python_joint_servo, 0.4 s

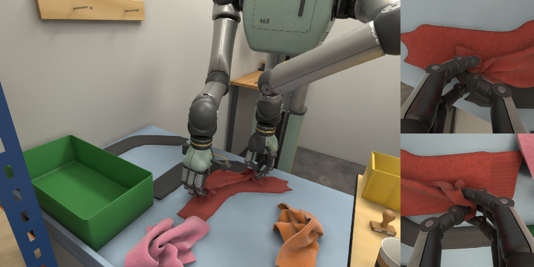R joints 21 -8 -20 75 -9 -96 31, 554 -30 42, 1 0 -100, 100 0 1, 0, tips 0 -4 142, 23 1 143, 0 14 148, -23 1 144. L joints 81 18 -125 110 -57 -21 -57, 360 79 41, 1 0 -100, 56 -83 1, 0, tips 0 -4 139, 23 8 140, 0 -16 149, -23 8 140. Torso joints 858. Base. Camera 1044 272 506, -76 -47 -44, -55 83 5
right.servo_j([0.360, -0.148, -0.349, 1.306, -0.155, -1.683, 0.534])
right.gripper.move(0.000)
right.move_thumb(0.000, -0.004, 0.142)
right.move_index(0.023, 0.001, 0.143)
right.move_middle(0.000, 0.014, 0.148)
right.move_ring(-0.023, 0.001, 0.144)
left.servo_j([1.415, 0.306, -2.175, 1.924, -0.990, -0.364, -0.991])
left.gripper.move(0.000)
left.move_thumb(0.000, -0.004, 0.139)
left.move_index(0.023, 0.008, 0.140)
left.move_middle(0.000, -0.016, 0.149)
left.move_ring(-0.023, 0.008, 0.140)
torso.move(0.858)
base.move(0.000, 0.000, 0.000)

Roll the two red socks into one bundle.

right.servo_j([0.408, -0.169, -0.373, 1.194, -0.138, -1.620, 0.548])
right.move_thumb(0.000, 0.005, 0.137)
right.move_index(0.023, 0.001, 0.144)
right.move_middle(0.000, 0.002, 0.143)
right.move_ring(-0.023, 0.001, 0.143)
left.servo_j([1.404, 0.352, -2.199, 1.890, -0.946, -0.363, -1.072])
left.move_thumb(0.000, -0.018, 0.129)
left.move_middle(0.000, 0.010, 0.138)
